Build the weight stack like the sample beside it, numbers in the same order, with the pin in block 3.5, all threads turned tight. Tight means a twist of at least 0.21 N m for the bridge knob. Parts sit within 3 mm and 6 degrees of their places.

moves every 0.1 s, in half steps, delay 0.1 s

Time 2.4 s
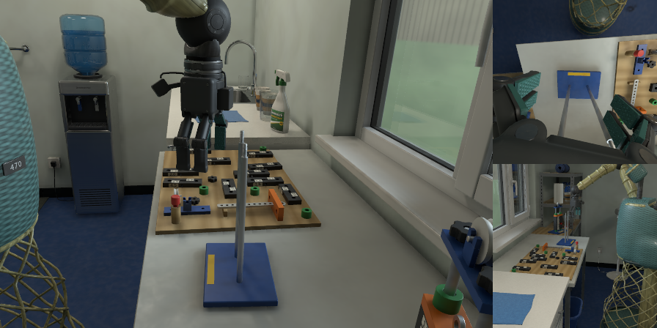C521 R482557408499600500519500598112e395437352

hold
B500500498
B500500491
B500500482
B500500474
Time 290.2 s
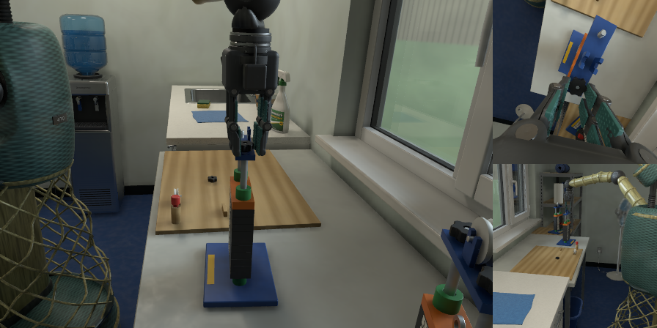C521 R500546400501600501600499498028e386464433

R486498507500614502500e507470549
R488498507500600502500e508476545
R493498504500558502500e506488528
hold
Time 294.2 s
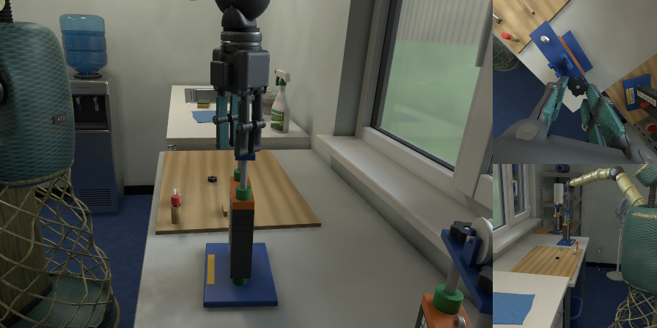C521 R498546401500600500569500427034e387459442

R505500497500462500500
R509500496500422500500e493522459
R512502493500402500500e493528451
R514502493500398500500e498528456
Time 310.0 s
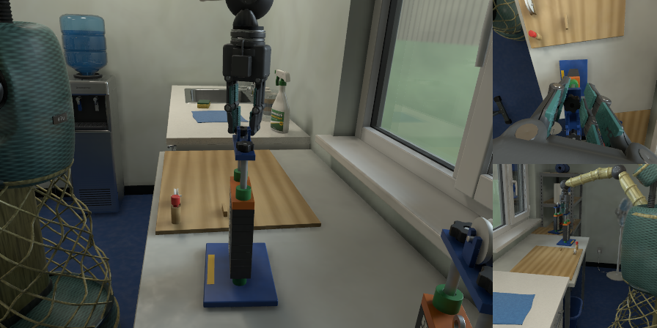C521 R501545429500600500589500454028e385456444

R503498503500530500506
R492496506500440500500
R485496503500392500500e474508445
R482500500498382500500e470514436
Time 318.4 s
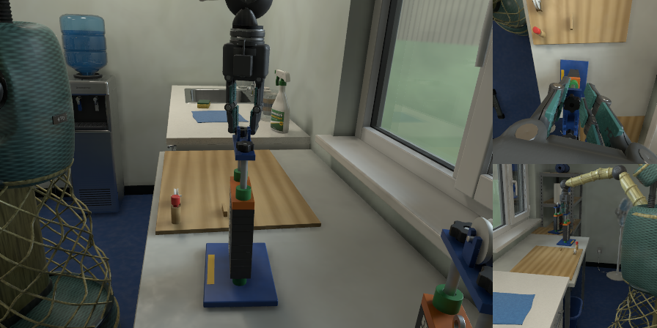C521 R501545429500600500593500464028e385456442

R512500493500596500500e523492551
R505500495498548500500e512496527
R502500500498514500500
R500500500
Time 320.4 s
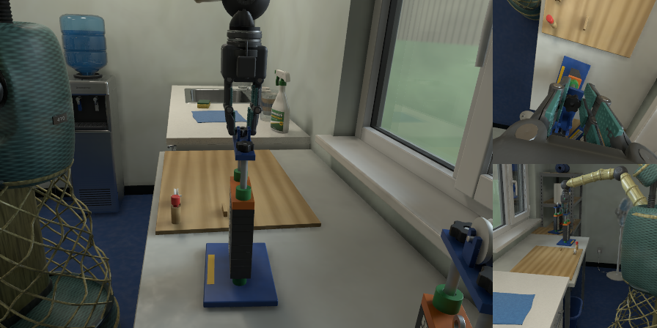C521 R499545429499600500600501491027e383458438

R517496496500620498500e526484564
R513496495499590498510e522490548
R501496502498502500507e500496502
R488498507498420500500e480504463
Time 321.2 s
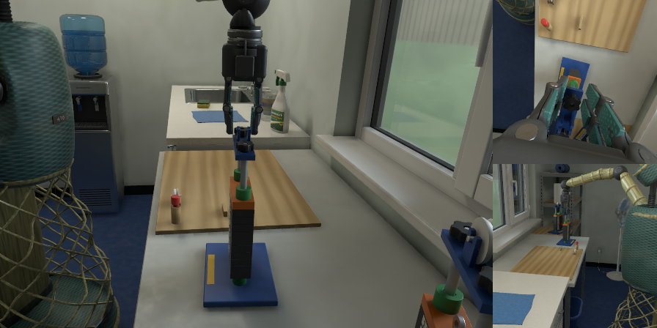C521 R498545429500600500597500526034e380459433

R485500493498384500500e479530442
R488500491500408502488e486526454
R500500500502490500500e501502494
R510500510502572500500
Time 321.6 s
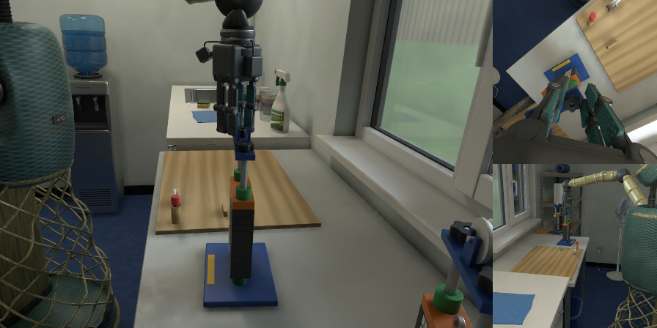C521 R496545428501600500569500572028e377463425

R515498514500612500500e522474556
R518498510500620500500e523478559
R519498505500620500500e527480562
R518498500500620500500e528480564
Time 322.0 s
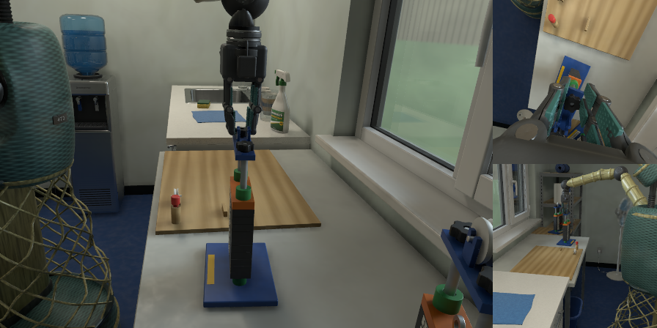C521 R499545429500600500600500496027e383458437

R517498496500620498500e528484564
R514498493498604500510e522488554
R502498500498520500506e504496511
R490498506498430500500
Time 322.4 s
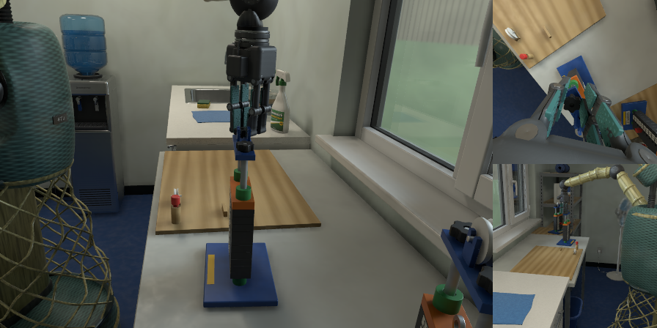C521 R502545429499600500580500440037e387456446

R483500504498390500500e472510444
R483500504500382500500e471516438
R483500502500380500500e471520438
R484500498500382500500e473524438
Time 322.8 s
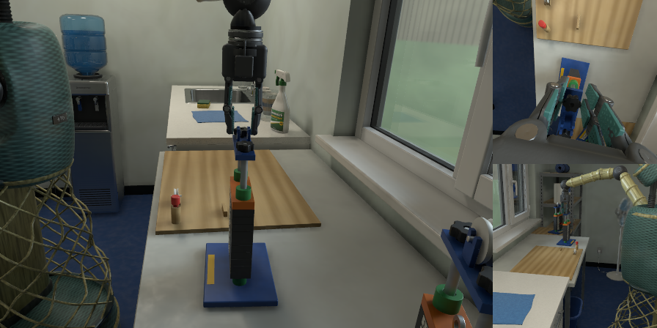C521 R498545429500600499598500521033e381459433

R483500494500384500500e477528439
R486500491500396500489e481528448
R497500497500472500500e497508487
R508498508500558500500
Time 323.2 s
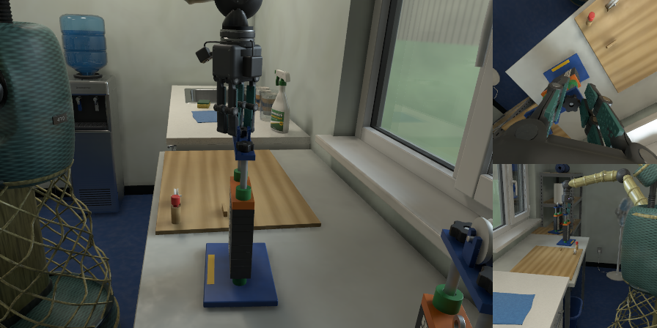C521 R496545428501600500568499573028e377463424

R516498512500606502500e522474554
R518498510500620500500e525476559
R519498505500620500500e527478562
R518498500500620498500e529480562
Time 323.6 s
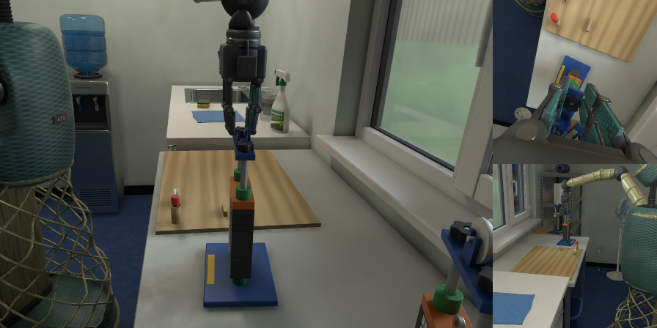C521 R499545429499600500600501500028e382458436

R517498496500620498500e527484562
R516498493498616500500e527488560
R510498494498578500500e519492541
R504498499498532500500
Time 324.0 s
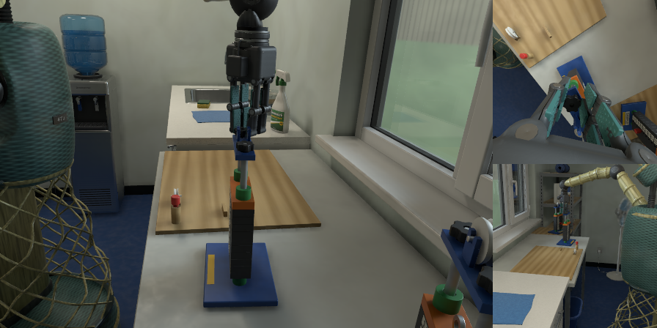C521 R502545428499600500571501430028e387456447

hold
hold
R494498507500450500510
R488498509500400500506e474506451
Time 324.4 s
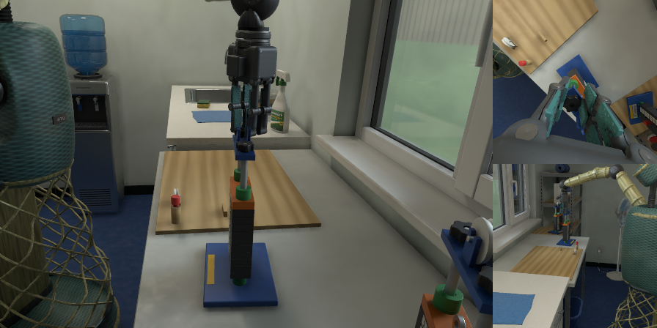C521 R502545429499600500578500438029e387456447

R482498506500382500500e467510437
R481500502500382500500e470516436
R481502502500382500500e471520438
R484500498500382500500e473524438
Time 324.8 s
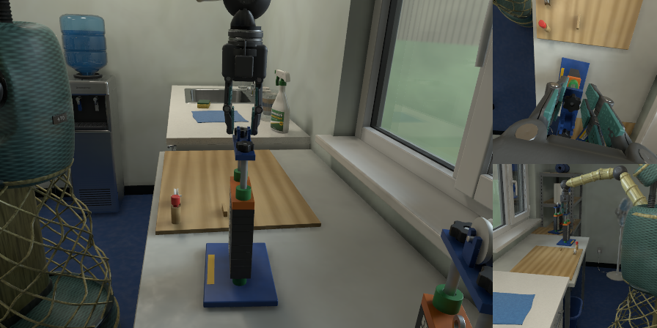C521 R498545429500600499598500521034e381459433

R485500494500382500500e477528439
R488500491500396500489e483528449
R497500497500472500500e497508487
R506498508500560500500
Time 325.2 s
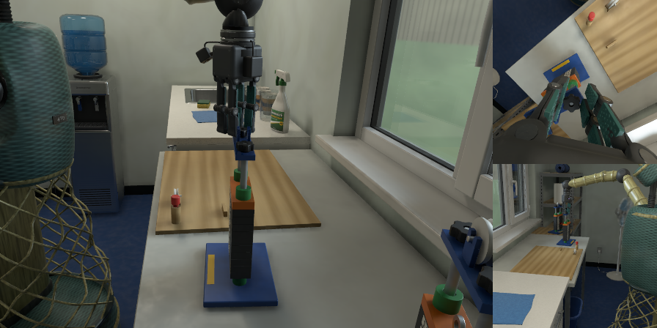C521 R496545428501600500568499574027e377463424

R513498513500606500500e520474554
R516498510500618500500e524478557
R517498506502620500500e527478562
R518498502500622500500e528480564
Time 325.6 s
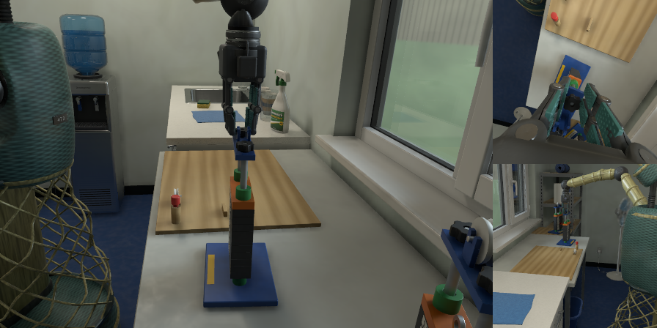C521 R499545429500600500600500500027e382458436

R517498498500620500500e529484562
R516498493500612500510e526488557
R504498499498540500507e509494523
R492498506498446500500
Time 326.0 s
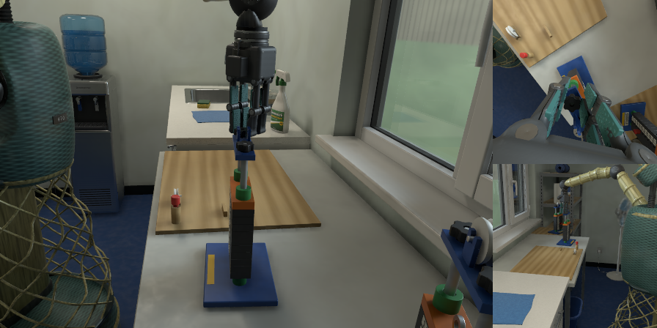C521 R502545429499600500579500438035e387456446

R484500507500394500500
R481500502500382500500e471514438
R481500502498380500500e471520432
R484500498500382500500e474524436
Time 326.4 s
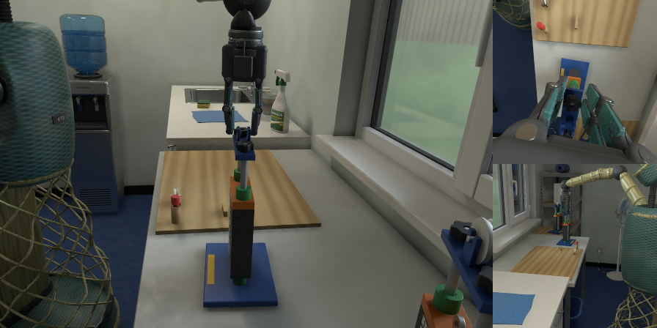C521 R498545429500600499599500517034e381459434

R485500494500384500500e479528442
R488500491500388500488e482530446
R495500497500454500500e493514478
R505498505500544500500
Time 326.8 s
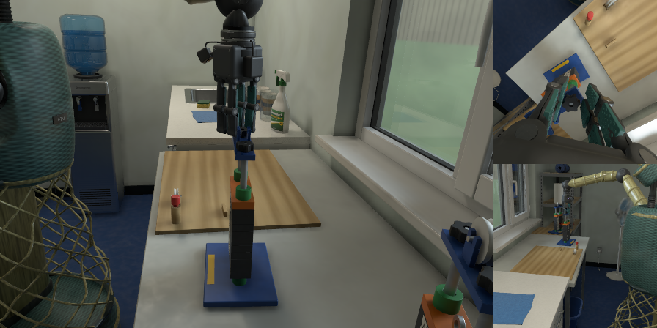C521 R496545428501600500566500575028e377464424

R513498513500600500500e519474550
R516498512500618500500e524474557
R517498506502622500500e527476562
R518498502502622500500e528480564
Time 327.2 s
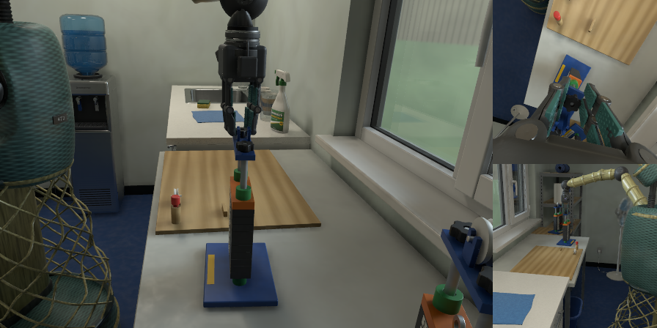C521 R499545429500600500600500504028e382458435

R517498498500620500500e528484564
R516498493498620500510e529486562
R507498497498558500506
R495498505498462500500
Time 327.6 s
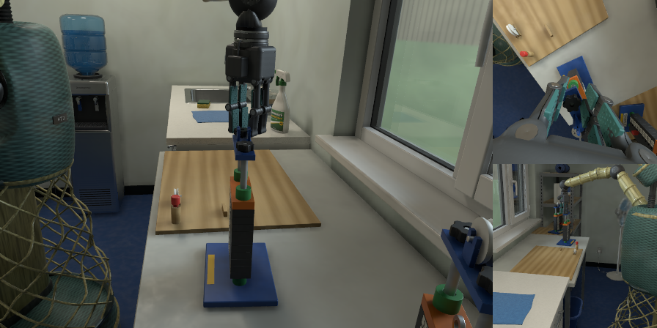C521 R502545429500600500578500437037e387456446

R485500505498400500500e476510451
R481500502500382500500e471516438
R483500502500380500500e472520436
R483500502500380500500e473522438
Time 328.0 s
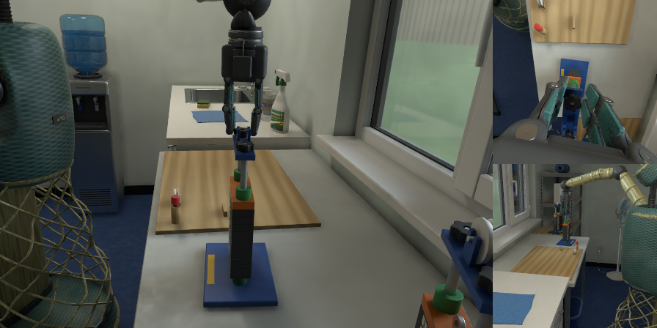C521 R498545429500600500599500513034e381459434

R484500496500382500500e477526439
R486500491500386502500e481532442
R493500494500438500489
R503500505500528500500
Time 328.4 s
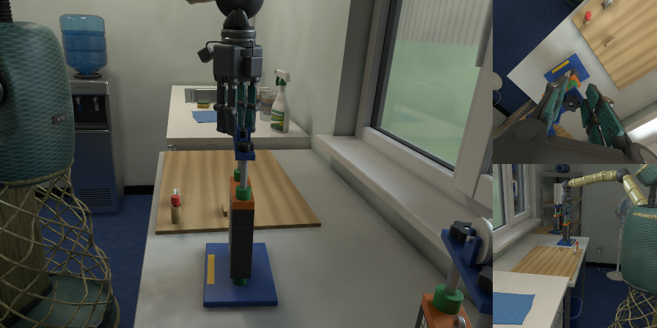C521 R496545428501600500566500575032e377464423

R511498513500592500500
R516498512500614500500e523474559
R517498508500620500500e526478557
R518496502500622500500e527480562
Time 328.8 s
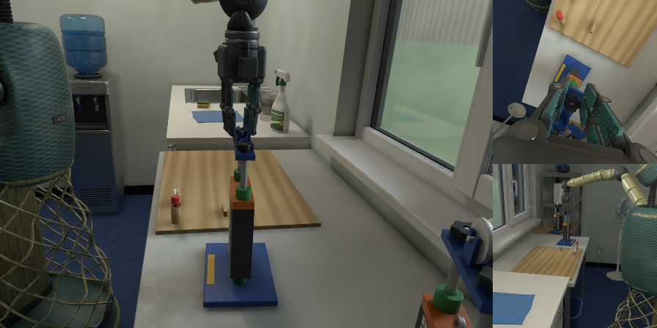C521 R499545429500600500600500509028e381459434

R517496498500620500500e527482562
R515496495500618500500e527486562
R512496494498596500500e523488551
R507496497498550500500e512494527
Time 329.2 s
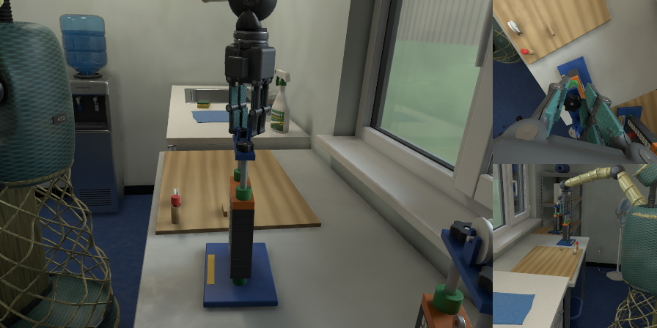C521 R502545428499600500573501432028e387456446

hold
hold
R494496507498450500510
R488498509498402500506e476506453
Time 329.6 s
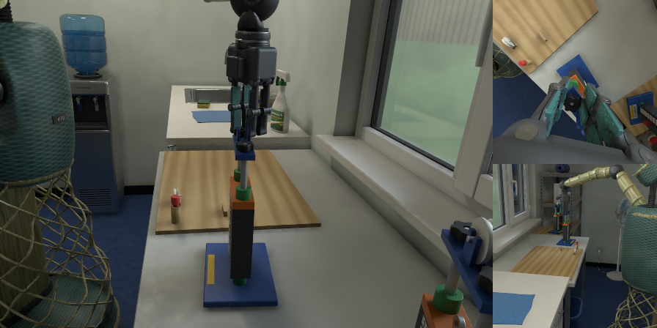C521 R502545428500600500578500438030e387456446

R484498509500382500500e471514438
R481500502500380500500e472518436
R482502500500380500500e473522438
R484500500500382500500e475526439
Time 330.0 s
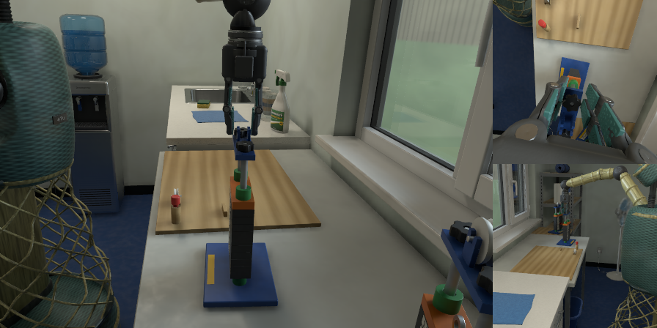C521 R498545429500600499598500521034e380459433

R484500496500384502500e479530440
R488500491500396502489
R497500497500472500500
R508500508500560498500e510484529
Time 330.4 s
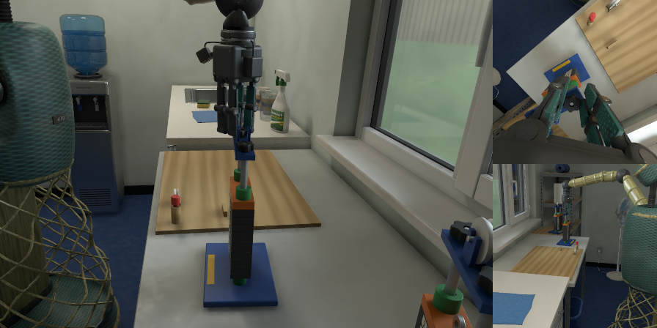C521 R496545428500600500568500574028e377463424

R516500512500606500500e519476550
R518498510502618500500e525474559
R519498505502622499500e526476564
R518498500500622498500e526480564
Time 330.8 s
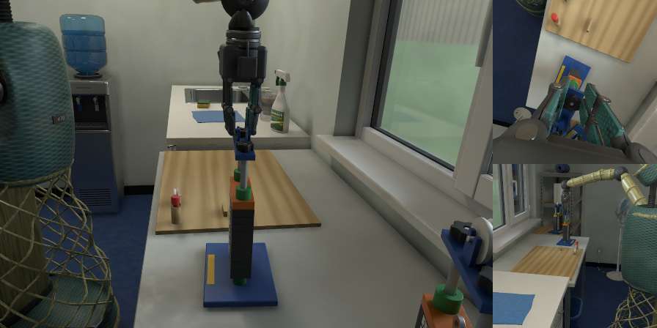C521 R499545429500600500600500500028e382459436

R517498496498620500500e527484562
R516498493498612500510e526486557
R505498497498540500506e509494523
R493500504498446500500
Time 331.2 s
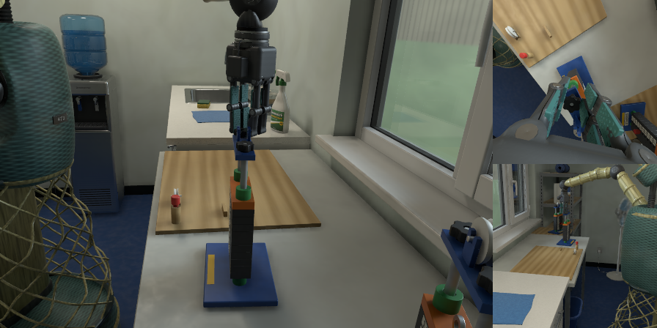C521 R502545429500600500579500438036e386456445

R482500506500394500500e473510447
R481500504500382500500e471514438
R483500502500380500500e472520436
R484500500498380500500e475524439
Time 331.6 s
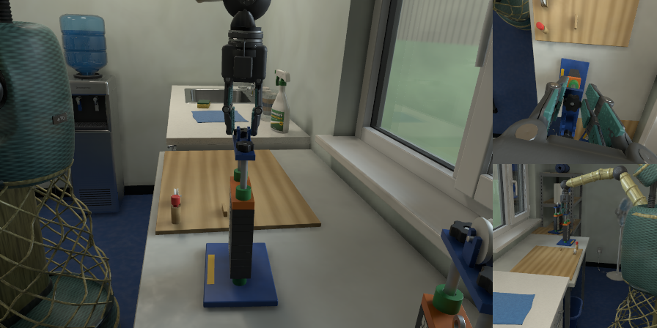C521 R498545429500600500599500517034e381459433

R485500494500382500500e477528441
R486500491500388500489e482530446
R495500495500454500500e493512478
R504498507500546500500
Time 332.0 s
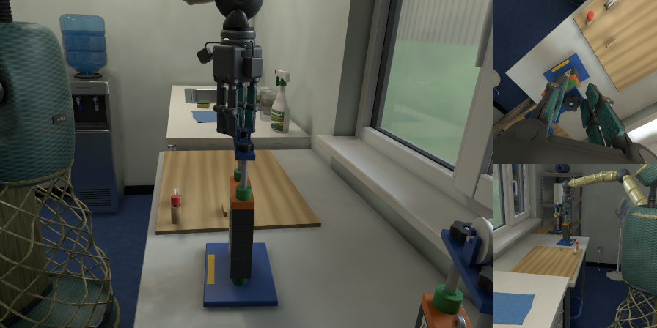C521 R496545428501600500566500575027e377464423

R513498513500602500500e519474550
R518498512500618500500e524476557
R517498506502620500500e527478562
R518498502502620500500e528480564
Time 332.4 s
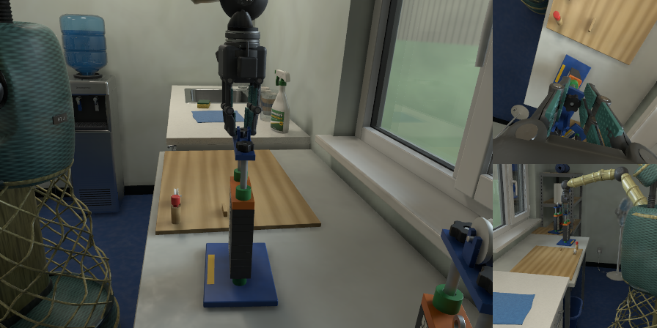C521 R499545429500600500600500504027e382459435

R517498498500620500500e529482562
R516498493498618500510e527486560
R509498498498558500507
R495498505498462500500
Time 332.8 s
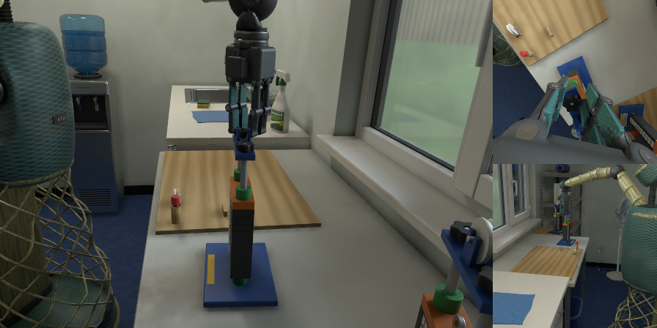C521 R502545429500600500578500437038e387457445

R484500507498400500500e474508451
R481500504500382500500e471514438
R484500500500382500500e473520438
R484500500500382500500e475524439
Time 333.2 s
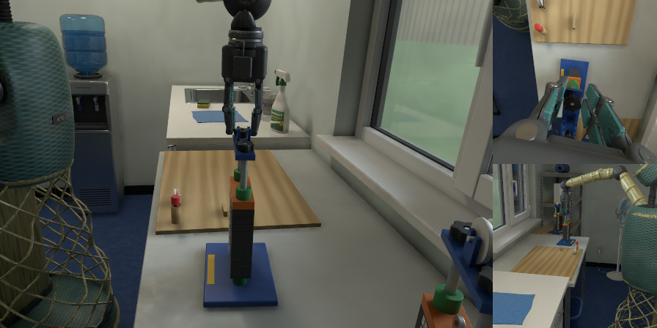C521 R498545429500600500599500512034e381459434

R484500496500382500500e477528439
R485498493500386500500e480530444
R493500494500438500488
R503500503500528500500
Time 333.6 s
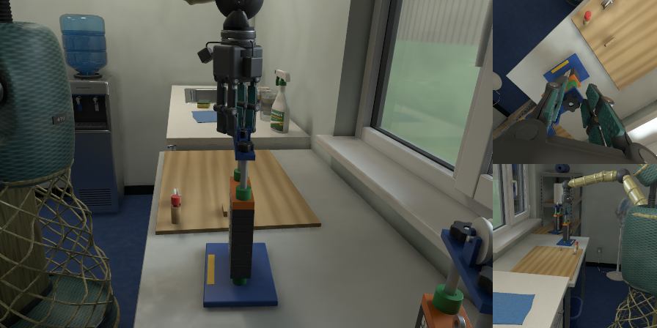C521 R496545428501600500566499575034e377464423

R512498511500592500500e518474545
R516496512500614500500e524472557
R517496508500620500500e527476562
R518496504500622500500e526478564
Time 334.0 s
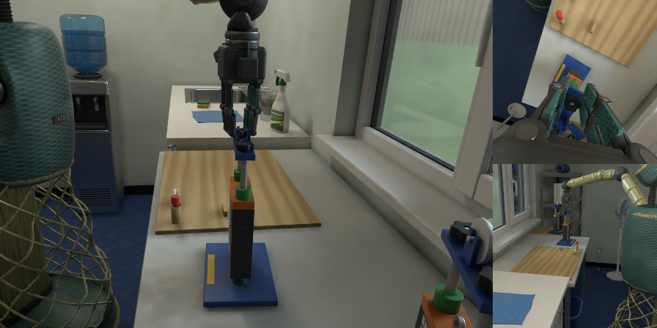C521 R499546429500600500600500509028e381459434

R518496500500620500500e527482562
R517496496500618500500e527486560
R513496495498596500500e521490550
R507496497498550500500e512494529
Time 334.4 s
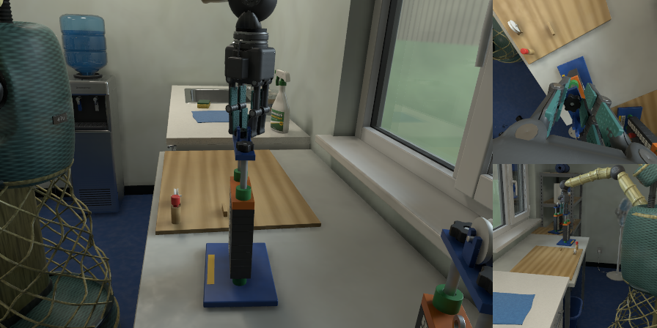C521 R502546428499600500573501432028e387457446

R504496501499514498500
hold
R501496502
R499496504500476500510
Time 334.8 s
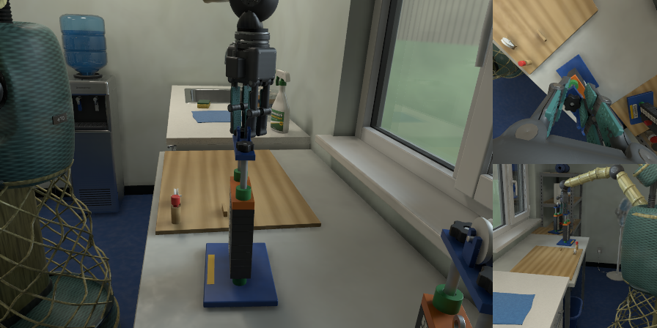C521 R502546428500600500568500427028e387456447

R492496508500430500506
R486498509498394500500e473510447
R482500506498382500500e470514436
R481500502500380500500e472518436
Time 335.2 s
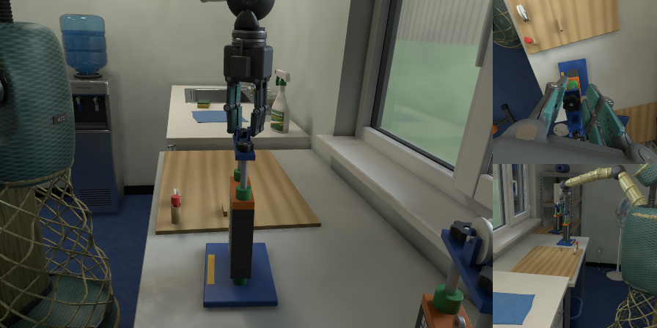C521 R500545429500600499599500486034e383458437

R482502500500380500500e475522439
R484500496500382502500e477528439
R485500493500386502500e481532442
R491500494500422500489
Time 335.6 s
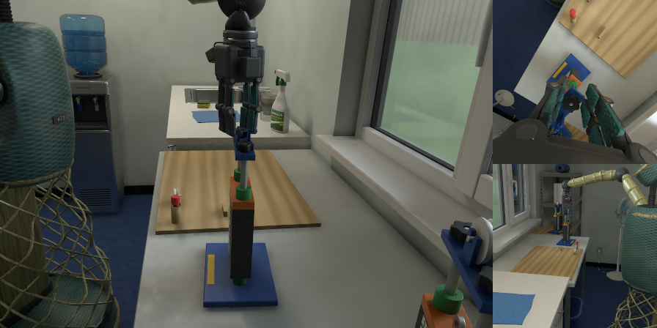C521 R496545429500600499574500567034e378463425

R501500502500508500500
R510498510500582500500e515478540
R515496514500614500500e520474554
R517498506500618500500e523474559
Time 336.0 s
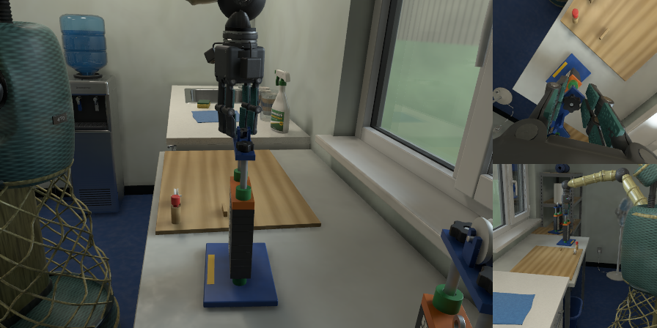C521 R497545429500600499594501534028e380461430

R519498498500618498500e525478561
R517498496500618498500e525482559
R516498491500620498500e525486559
R512498491498604500500e523488551
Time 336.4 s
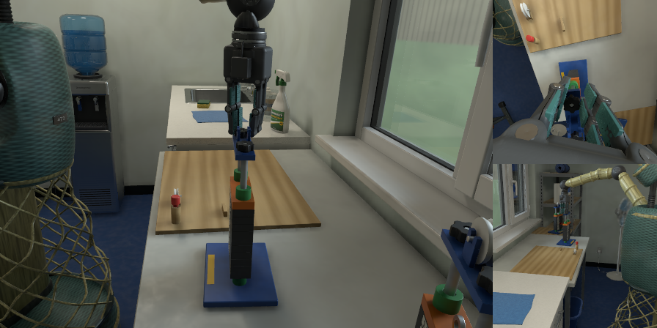C521 R501546429500600501586501449028e385457443

R506498493498560500500e513492532
R501498496498520500500e505496513
hold
hold
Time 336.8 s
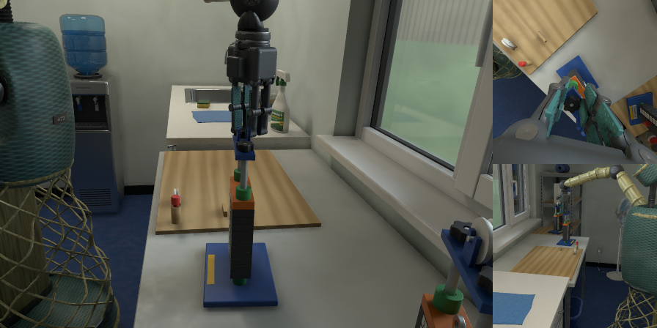C521 R502546428500600500569500427028e387456447

R498498500498498501510
R498498500498498500506
hold
hold
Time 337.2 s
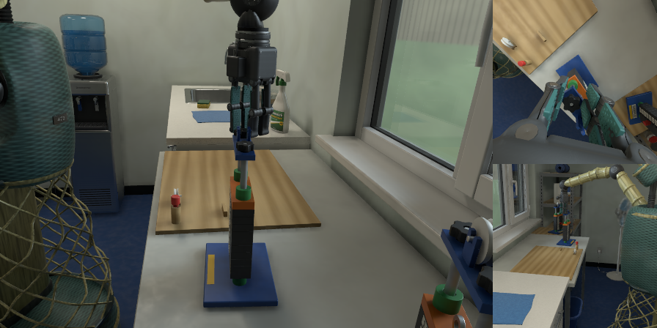C521 R502545428500600500569500427034e387456447

R498500501500486502500
R492500506500440502500
R488500509500400500500e477510449
R482500508500384500500e472514436
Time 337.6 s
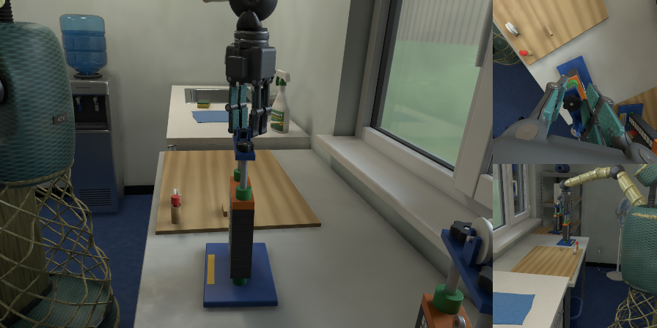C521 R501545429500600499592500460034e385457442

R481500504500382500500e472518436
R484500500500382500500e473522438
R484500498500380500500e477528439
R485500494500382502500e481530442
